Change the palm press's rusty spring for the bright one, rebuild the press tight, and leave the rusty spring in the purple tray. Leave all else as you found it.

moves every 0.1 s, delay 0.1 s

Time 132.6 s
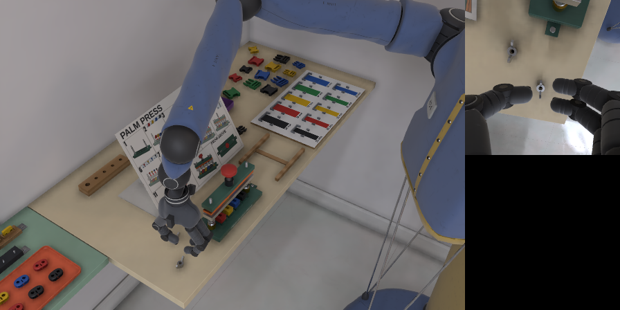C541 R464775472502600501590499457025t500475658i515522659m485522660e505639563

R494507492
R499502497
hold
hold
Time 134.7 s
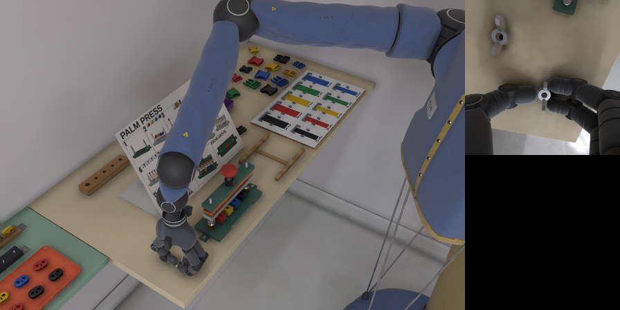C541 R462790470500600500591500458014t500481658i515518660m485517660e503651557

Rt500503501i500496501m500496501
Rt500503501i500496501m500496501
Rt500499500i500501500m500500499
R501501499t500501498i500499498m500499498
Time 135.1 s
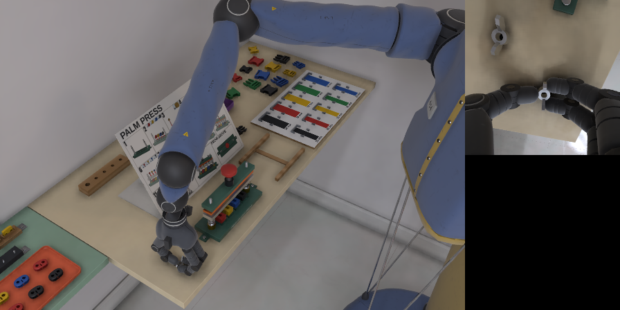C541 R462790470500600500591500458008t500483659i515513660m485513660e503651557

Rt500502498
Rt500503499i500498500m500498500
Ri500498500m500498500
hold
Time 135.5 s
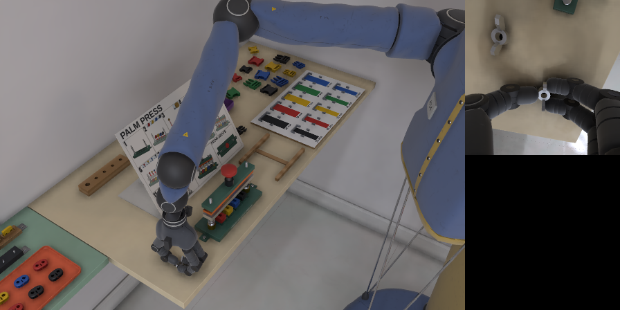C541 R462790470500600500591500458007t500483658i515513659m485513659e503651557

hold
R501495499
R501489499
R502481501
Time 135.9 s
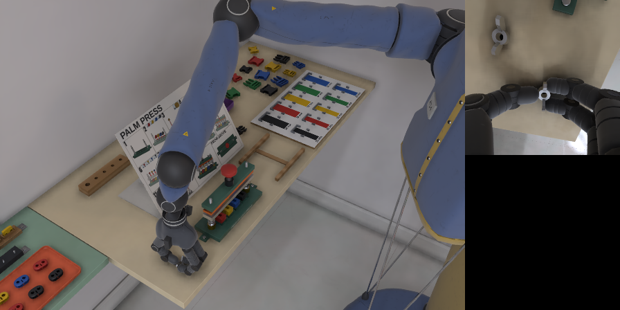C541 R462789470500600500591500458007t500484658i515513660m485513660e503651558

R505474504500501500500e502484507
R511467512500503500500e504477518
R517462520500505500500
R520460526500507500500
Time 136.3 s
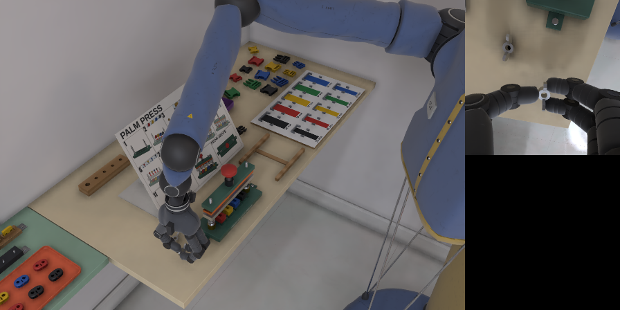C541 R465777474499600500589500455007t500484658i515513660m485513660e504643562

R522461526500507499500
R523462527500507499500
R523463526501507499500e512475533
R519469526501505499500
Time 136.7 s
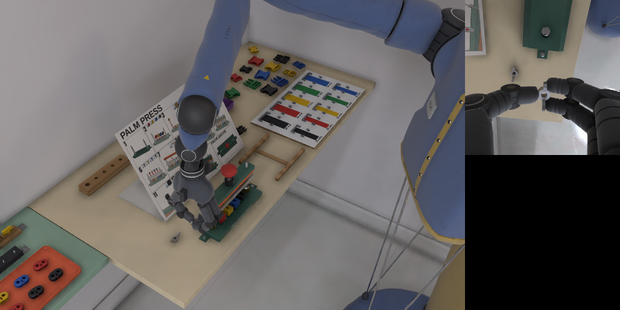C541 R474761485499600499584501446007t500484658i515513660m485514660e508632579

R514476525
R509487521500501499500
R504495516
R502499508
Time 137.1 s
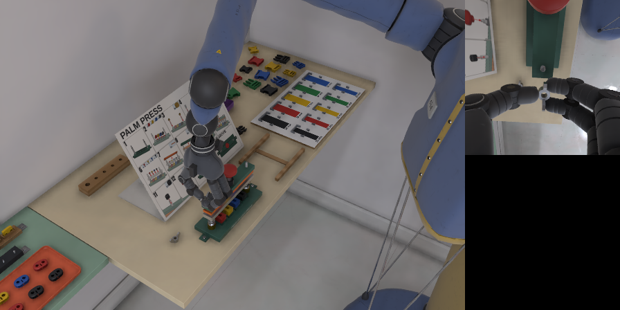C541 R479753495499600499582500443007t500484658i515513660m485514660e513625591

R501499502501500499500
hold
hold
R505501504501500499500
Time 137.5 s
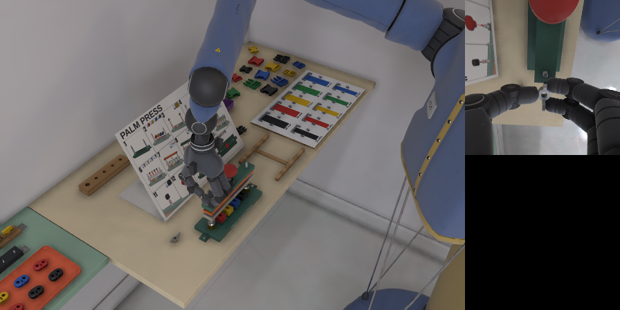C541 R479753497500600499582500443007t500484658i515513660m485514660e513625593

R508504509502500499500
R508504508502500499500
R507503505502500499500
R504503502
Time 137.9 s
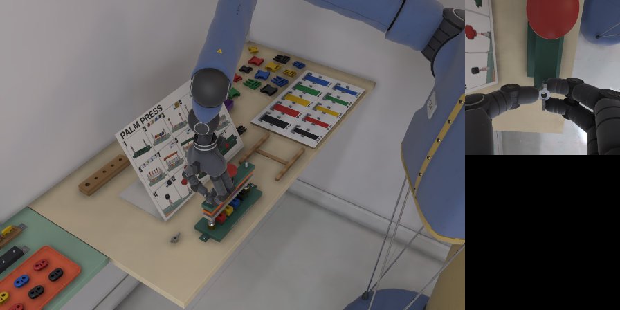C541 R482754500501600502582500443007t500484658i515513660m485514660e514626594

R502503500
R501503499
R501503499i500497499m500497499
R501503499
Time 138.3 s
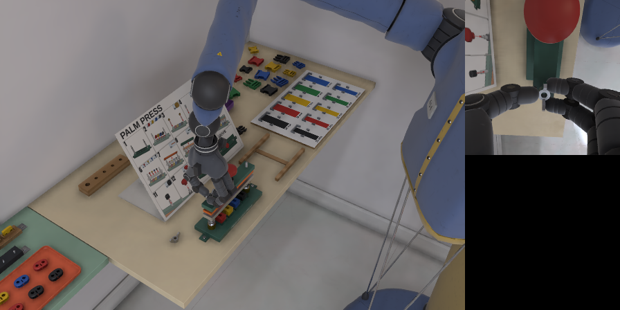C541 R482756501502600502582500443007t500484658i515513660m485513660e513627594

R501503499
R501504499
R501503499
R501501499
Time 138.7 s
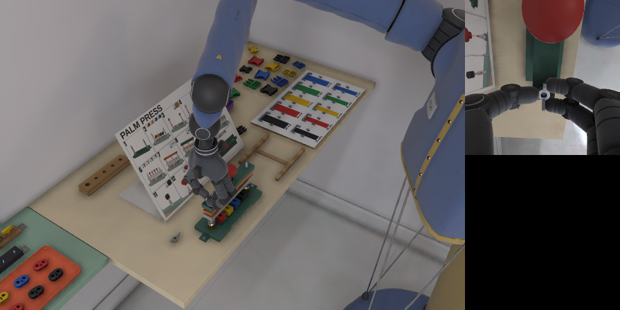C541 R482759501502600502582500443007t500484658i515513660m485513660e513628594

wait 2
R501499499t500502499i500498499m500498499
Rt500501500i500499500m500499500
R501498499t500499500i500501500m500501500
Rt500498500i500502500m500502500
Rt500496500i500504500m500504500
Rt500495500i500505500m500505500
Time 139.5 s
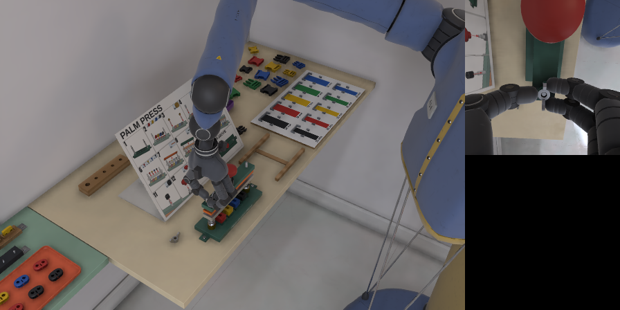C541 R482759501502600502582500443010t500482659i515514660m485515660e513628594

Rt500488501i500513500m500512500
Rt500483502i500519502m500519502
Rt500483509i500525514m500525514
Rt500478517i500520516m500521516
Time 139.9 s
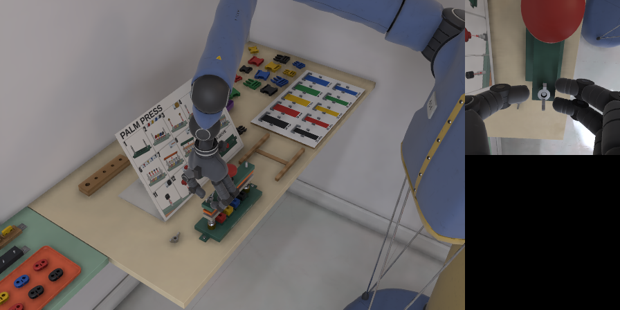C541 R482759501502600502582500443040t500467660i515530662m485530662e513628594

Rt500485514i500512511
Ri500508506m500508506
hold
hold
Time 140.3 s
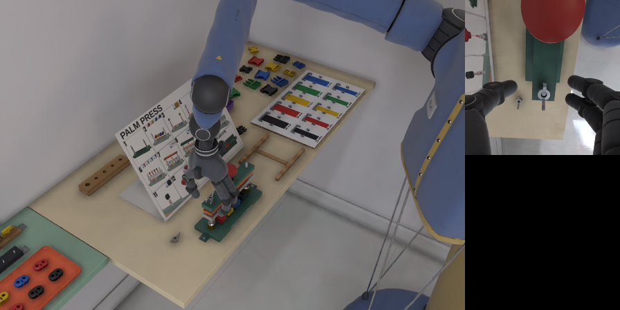C541 R482759501502600502582500443077t500449677i515549677m485549677e513628594

Rt500499500i500501500
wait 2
R501498499
R501497499
R502493498499500501500e502496502
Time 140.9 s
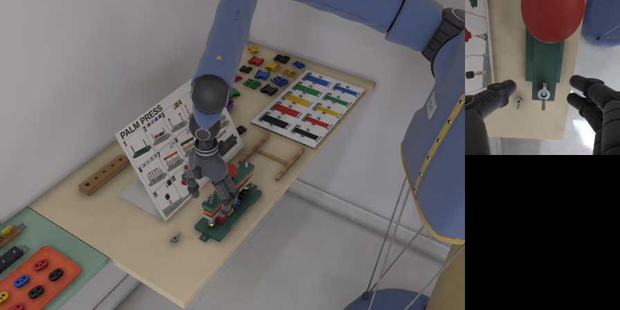C541 R482758501502600502582500443080t500448677i515551678m485551678e513628594

R504490497
R506488496499500501500
R507489495
R507491494
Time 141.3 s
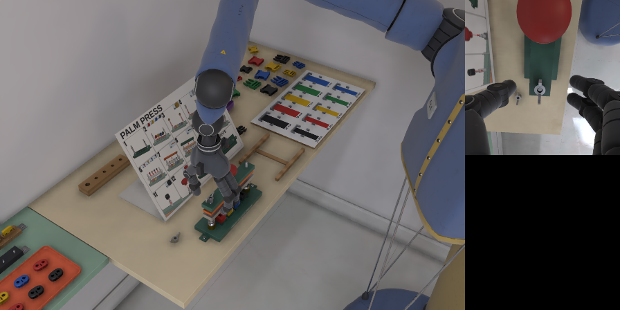C541 R484755500500600501582500443080t500448677i515551678m485551678e514626594

R508495493499500500500
R508497493
R509499495
R512499500
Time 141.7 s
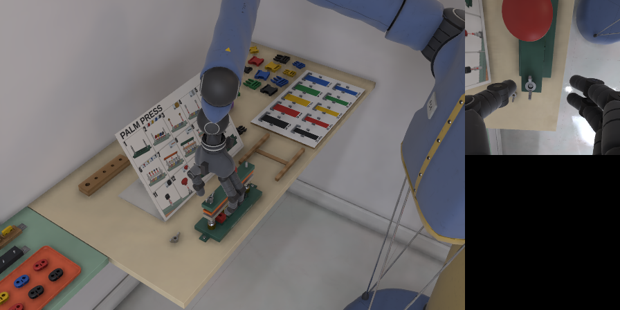C541 R487753497500600500582500443080t500448677i515551678m485551678e514625594

R516499504
R522499503
R526499497e500500499
R522499485e497498489
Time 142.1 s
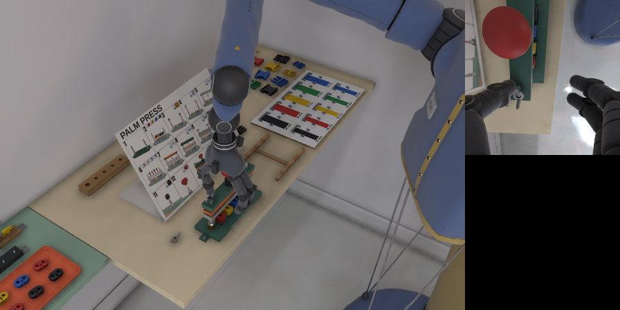C541 R494753499500600500582500443081t500447677i515551678m485551678e515625597

R514499476
R501499473
R489499475t500503499
R478499486500500500500
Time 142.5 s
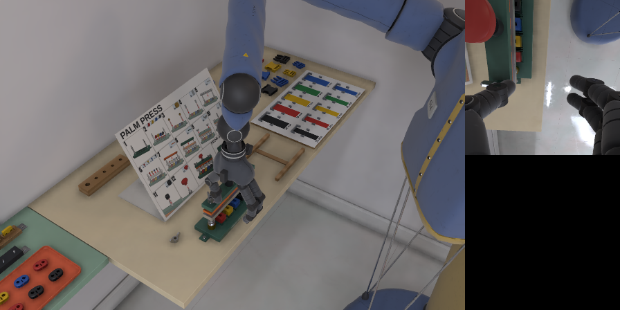C541 R498753489500600500582500442080t500448677i515551678m485551678e513624590

R474499498
R478499512
R487500521t500497500
R499499525t500496501e507497523
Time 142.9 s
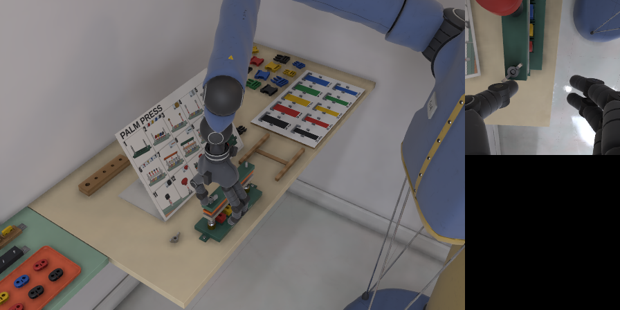C541 R488753491501600500582500442077t500451676i515551678m485551678e512625587

R512499523t500496501
R522499514t500496501
R528499502t500498500
R524499489
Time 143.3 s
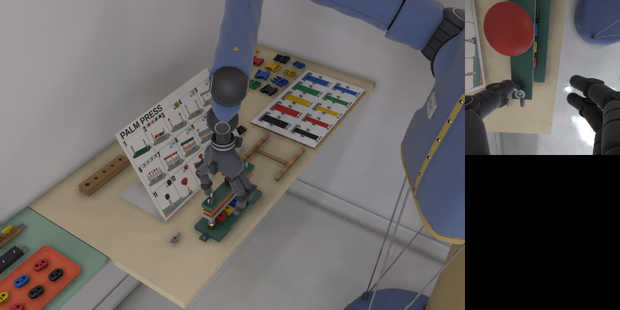C541 R494753498500600500582500443083t500445677i515551678m485551678e515624596

R517499478t500502500
R504499473t500504500
R492499474t500505500
R480500481t500504500e495501483
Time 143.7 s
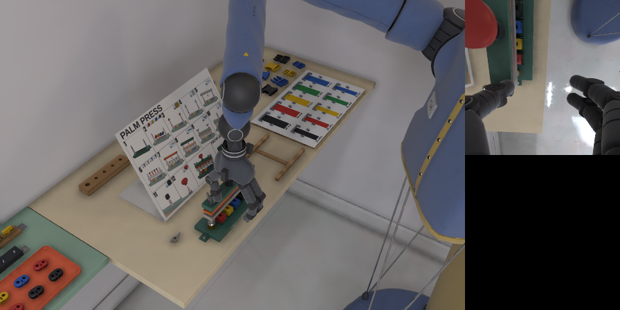C541 R498753491500600500581500442082t500447677i515551678m485551678e513625591

R475500493
R476499508t500499500
R483499519
R496498525t500496500
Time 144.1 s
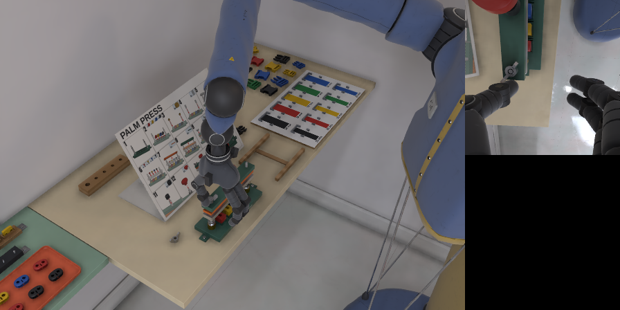C541 R489754490501600500582500442077t500451677i515551678m485551678e512625587

R509499525
R520499516t500496500
R527499505e503499508
R525499492e499499494
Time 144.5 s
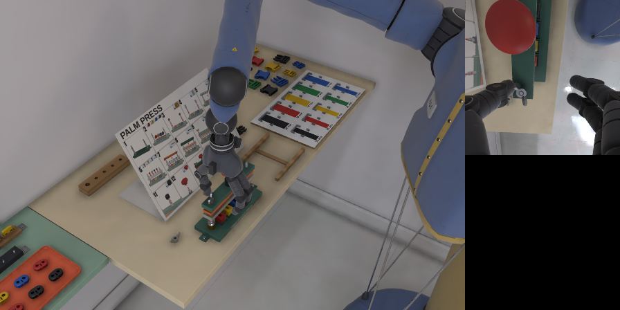C541 R493754498500600500582500443082t500446677i515551678m485551678e514625596

R520499481e496500485
R508499474t500503500
R495499473t500504500
R482499479t500504500
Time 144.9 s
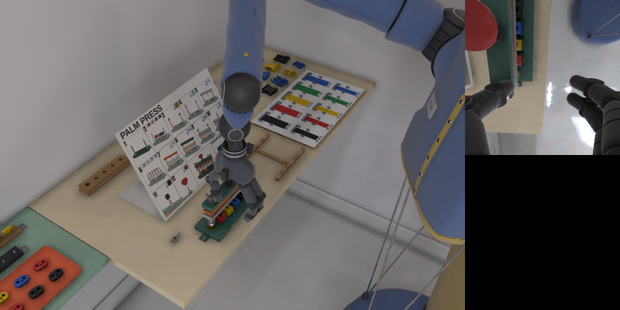C541 R499754491500600500582500442082t500446677i515551678m485551678e513624591

R475499490
R475499505
R481499516t500498500
R493499523t500497500
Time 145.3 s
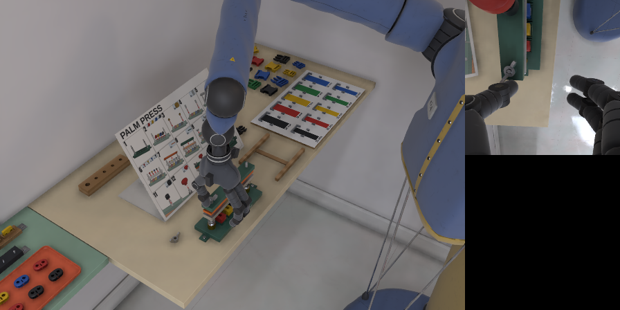C541 R489754489501600500582500442077t500451676i515551678m485551678e512625586

R505499525t500496500e507498523
R518499519
R526499509t500497500
R526499495
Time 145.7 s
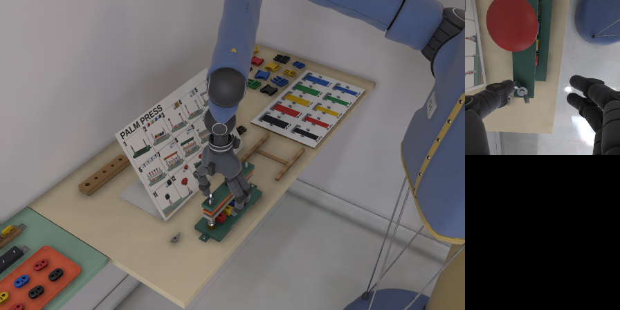C541 R492754498500600500582500443082t500446676i515551678m485551678e514625595

R521499484t500501500
R511500475t500503500
R499500472t500504500e493500475
R486499476t500505500e494501478
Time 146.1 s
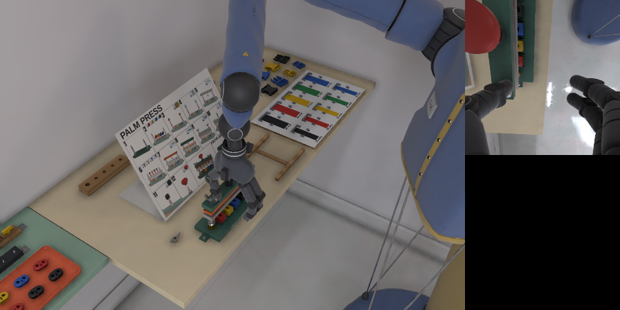C541 R499754492500600500581500442083t500445676i515551678m485551678e513625592

R477499486
R474499501
R478499514
R490499522
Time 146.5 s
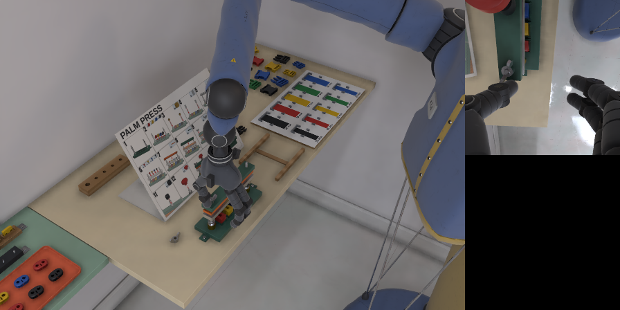C541 R489754489501600500582500442077t500451676i515551678m485551678e511625586

R502499525t500497501
R515499521t500496501e507497520
R523499513e505498514
R523499500t500498500
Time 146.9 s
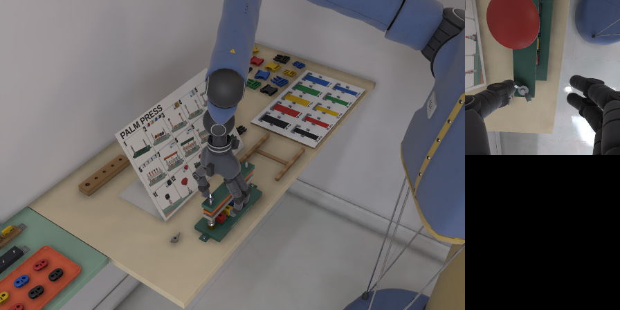C541 R491754498500600500582500443081t500447677i515551678m485551678e514625595

R518499490
R512499486t500502500
R508499487t500504500
R505499488t500507500
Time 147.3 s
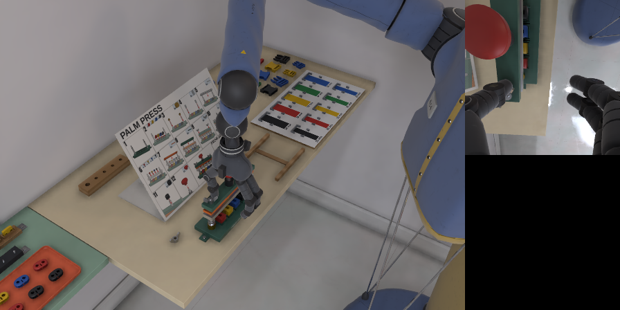C541 R498754496500600500582500442087t500441677i515551678m485551678e514625594

R504499488t500510499
R502499489t500512499
Rt500515499
Rt500517500
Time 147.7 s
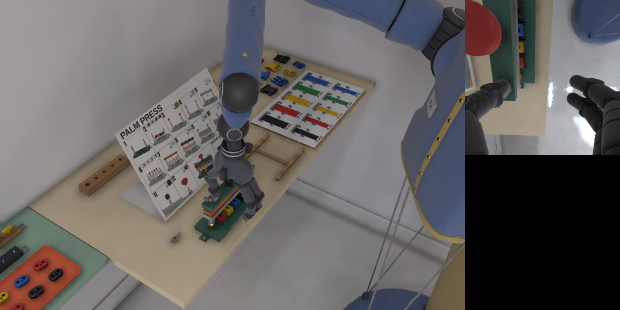C541 R498755494500600501581500441090t500438676i515551678m485551678e513625592

Rt500519500
R502498493t500520499
R502498498t500521499
R502498504t500523499
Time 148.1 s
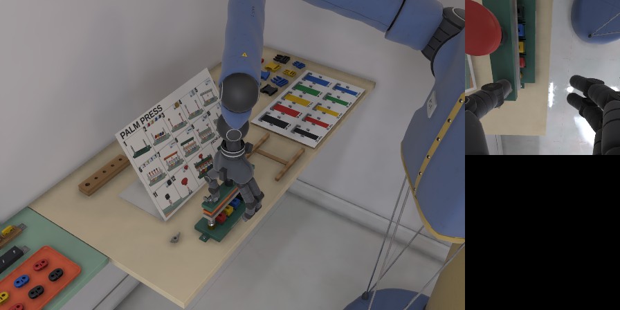C541 R498754494500600501580501440088t500440676i515551678m485551678e513625591

R502496507t500522499
R502492507t500517498
R501484504e506489508
R500478502t500495501
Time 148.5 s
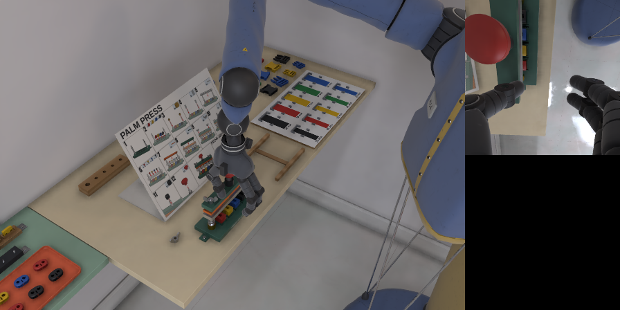C541 R499752497500600500581500442066t500462675i515551678m485551678e514625595

R499483501t500487502
Rt500486502
hold
Rt500496500
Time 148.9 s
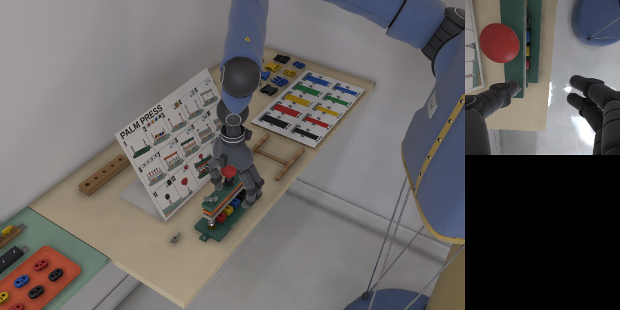C541 R498747498500600500582500443078t500451677i515551678m485551678e516620597

R501498498t500505496i500496500m500496500
R496493496t500511489i500488488m500488488
R488488492t500512485m500488487
R477490485500501500500t500512486i500488484m500488484
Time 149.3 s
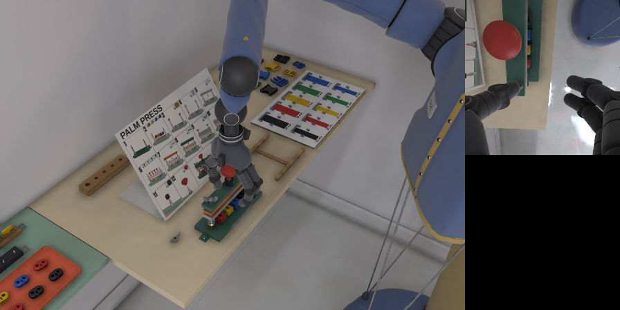C541 R496746497500600500582500443062t500457670i515542672m485541672e516620597

R468496480501502500500t500509492i500489491m500490491
R462507481501502500500i500489495m500489495e490508474
R460517484500502501500i500490499m500490499e489515475
R462527491500503501500t500502499i500494499m500494499e489522482
